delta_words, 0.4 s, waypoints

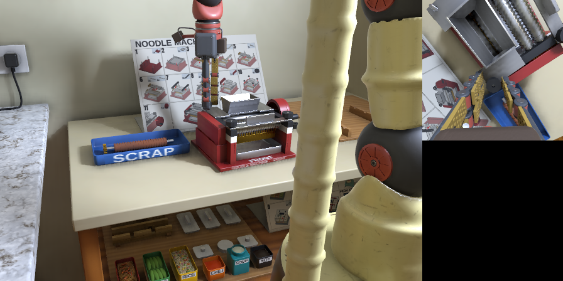R -6 299 1011, 1 100 -1, -18 -1 -98, 34. Camera 432, 0 38 92, 100 0 0

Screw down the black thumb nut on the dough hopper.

R left 1 ccw 57 tipleft 1
